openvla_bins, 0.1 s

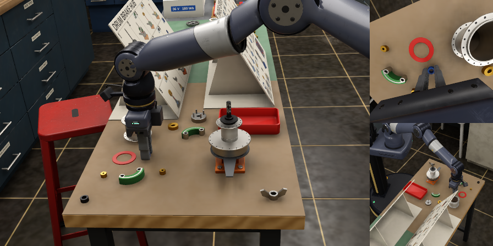R -89 66 1052, 6 87 49, 13 -49 86, 17. Camera 573, -7 -87 -48

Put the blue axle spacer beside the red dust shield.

128 128 128 128 128 128 64
